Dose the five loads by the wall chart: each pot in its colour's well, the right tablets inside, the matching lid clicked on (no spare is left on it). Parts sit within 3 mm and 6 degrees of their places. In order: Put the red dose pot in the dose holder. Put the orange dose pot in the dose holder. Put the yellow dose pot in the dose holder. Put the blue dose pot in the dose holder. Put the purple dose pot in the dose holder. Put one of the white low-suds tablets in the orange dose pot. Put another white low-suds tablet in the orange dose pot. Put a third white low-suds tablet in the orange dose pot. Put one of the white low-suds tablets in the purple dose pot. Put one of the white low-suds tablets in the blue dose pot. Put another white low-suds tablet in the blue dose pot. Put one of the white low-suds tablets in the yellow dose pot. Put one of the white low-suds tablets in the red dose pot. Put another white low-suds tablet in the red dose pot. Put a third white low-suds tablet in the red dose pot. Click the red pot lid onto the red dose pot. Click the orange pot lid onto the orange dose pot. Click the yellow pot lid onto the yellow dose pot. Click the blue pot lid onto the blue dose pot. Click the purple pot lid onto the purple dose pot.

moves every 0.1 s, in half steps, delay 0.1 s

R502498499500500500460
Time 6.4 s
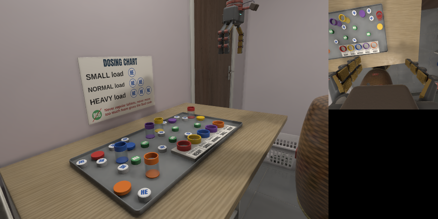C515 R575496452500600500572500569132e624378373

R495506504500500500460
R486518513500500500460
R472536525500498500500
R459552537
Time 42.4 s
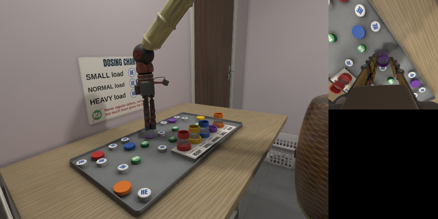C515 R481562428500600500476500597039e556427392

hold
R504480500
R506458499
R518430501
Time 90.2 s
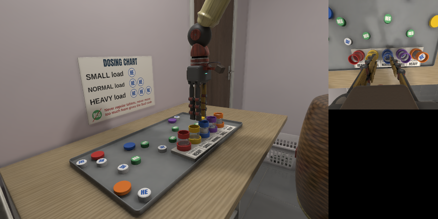C515 R530549413500600501566500575043e588398382

R412500453
R410510454
R413516455
R420528456
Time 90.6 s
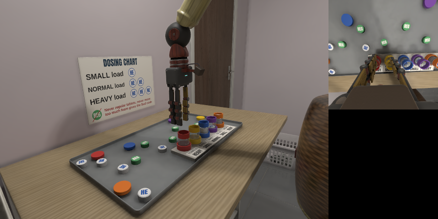C515 R511550404501600501566499575043e578402378

R426538460
R445548469
R465548478
R484538489
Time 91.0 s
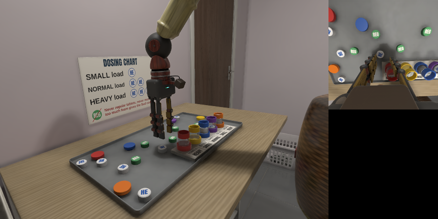C515 R497559396501600501566499575043e565411375

R495522498
R503508501
hold
R502496499
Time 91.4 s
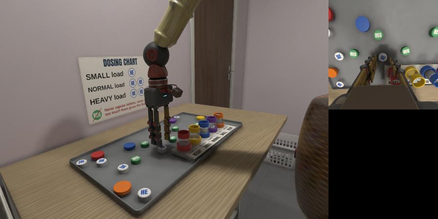C515 R495564395500600500566499575043e561416375

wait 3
R503496501
hold
R503496501
hold
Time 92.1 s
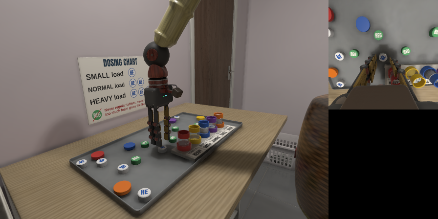C515 R495564395500600500566500575043e561416375

hold
R502510499
R504522498
R504528498
R504524498500500500484
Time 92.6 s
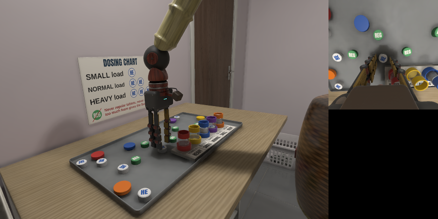C515 R495567395500600500566500575043e560417376

R504514498
R504506498
hold
hold
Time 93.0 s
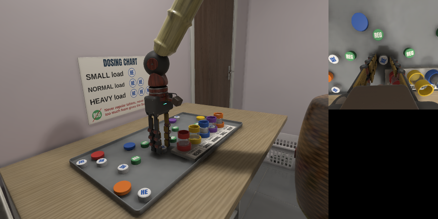C515 R495571395500600500566500575043e559420376

hold
hold
R503496501500500500494
hold
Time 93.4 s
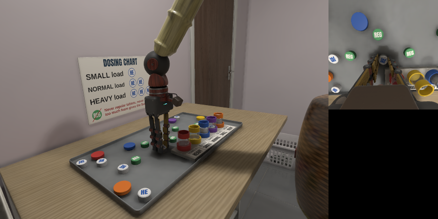C515 R495571395500600500566500575031e558420376

hold
hold
R504476498
R506452499
R512424503
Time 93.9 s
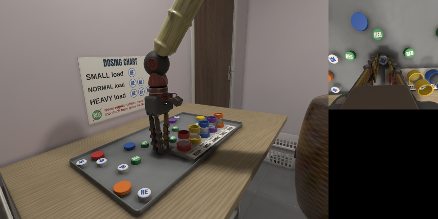C515 R495570395501600500566499575030e559419376

R525408509
R546406515
R569418523
R589448529
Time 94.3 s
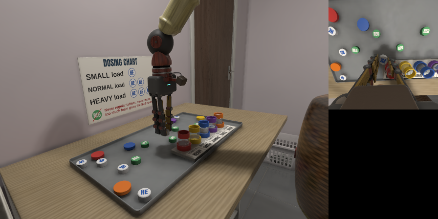C515 R500553397500600500566500575030e569407374

R597472532
R591498529
R574510525
R550518515
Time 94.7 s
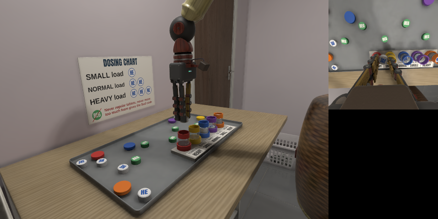C515 R518546403499600500566500575030e582399376

R528512510
R514506503
hold
hold
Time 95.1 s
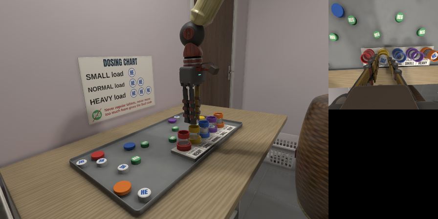C515 R525550405500600500566500575030e584399377

hold
R504504500
R504512498
R504516498
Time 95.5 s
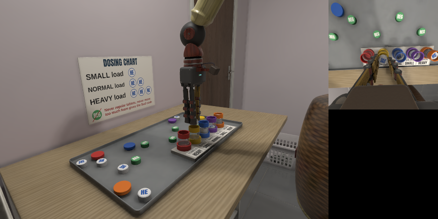C515 R525550405500600500566499575030e584399377

R502512499501500502513
R502508499
hold
R504498500
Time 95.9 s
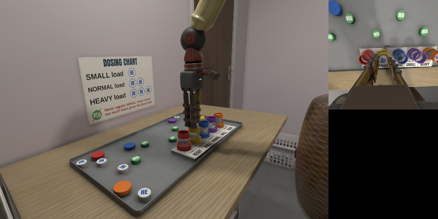C515 R525554405500600501566500575030e582401378

hold
hold
hold
hold
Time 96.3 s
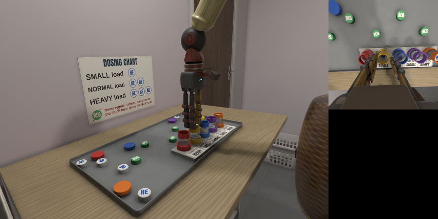C515 R525554405500600501566500575043e582401378

hold
R494482496
R479470492
R451470482
R429482472
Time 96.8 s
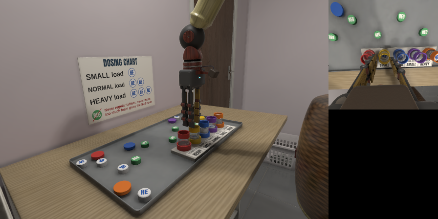C515 R523551404500600501566500575043e583400377

R411492466
R405498467
R405504467
R407506466
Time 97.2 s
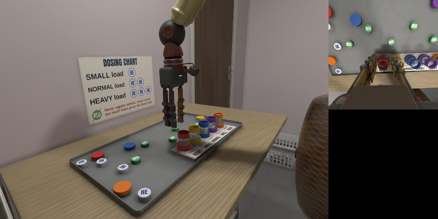C515 R505549398501600501566499575043e574404374

R406508464
R408510463
R407512466
R407514466
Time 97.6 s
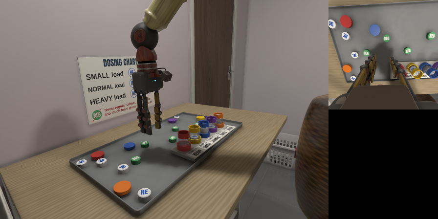C515 R485552391501600501566499575043e561413371

R407518466
R409520465
R411522466
R414522467
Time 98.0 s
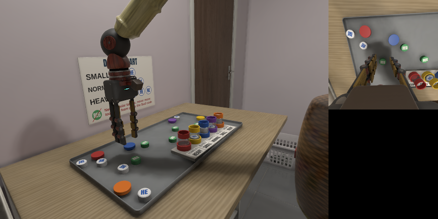C515 R465556383501600501566499575043e549425368

R427524473
R443524479499500503500
R467520488
R484512494
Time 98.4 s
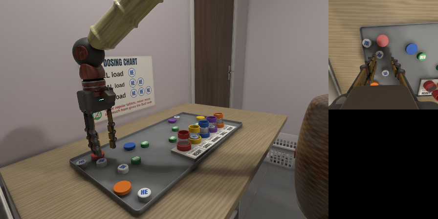C515 R449562378501600501566499575043e539439365

R497504497
R502498499
hold
hold
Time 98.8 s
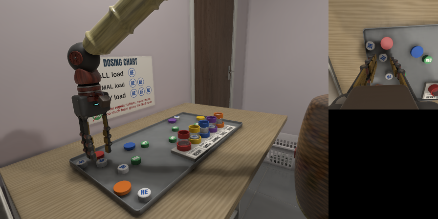C515 R446564377500600500566500575043e538442365

R502510499
R504522498
R506528498
R504522498500500500484
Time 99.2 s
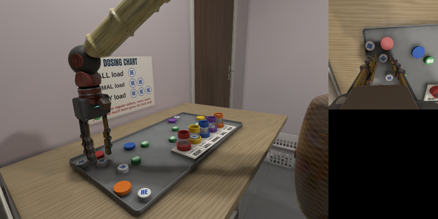C515 R446567377500600500566500575043e537444365

R504514498
R503504501
R503498501
hold
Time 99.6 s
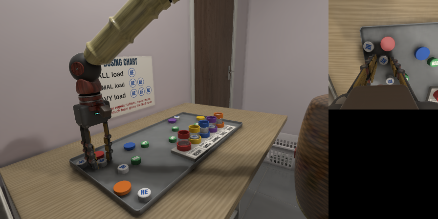C515 R446571376500600500566500575041e536446365

hold
R504496498500500500494
hold
hold
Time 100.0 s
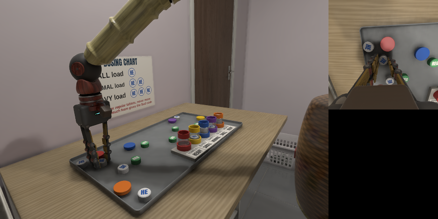C515 R446571377500600500566500575030e536446365

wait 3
R504496500
hold
hold
R509480501
R516462502
R539446509
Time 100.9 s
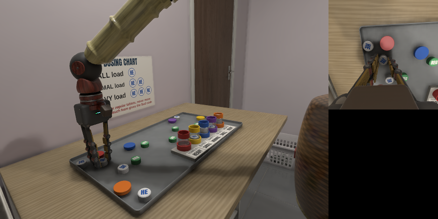C515 R447569377500600500566500575030e536446365

R567444515
R587448521
R595454522
R597462524
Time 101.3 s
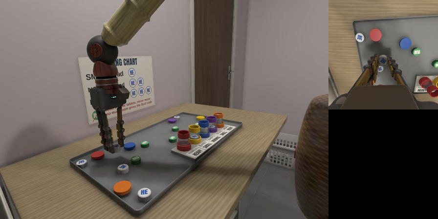C515 R461559380499600500566500575030e545430366

R597466524
R598468525
R600470525
R602472524
